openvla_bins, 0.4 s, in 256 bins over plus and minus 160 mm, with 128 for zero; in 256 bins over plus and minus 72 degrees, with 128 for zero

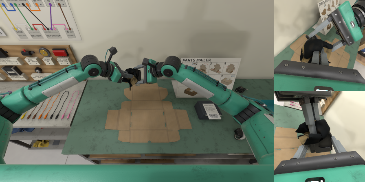R -2 -86 640, -71 8 70, 0 -99 11, 72. L -35 -82 618, 72 9 69, 46 67 -57, 3. Base. Head 0 50. Camera 739, 0 -64 -77

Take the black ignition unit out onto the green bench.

128 128 128 128 128 128 143 129 130 128 128 128 128 6 128 128 128 128 128
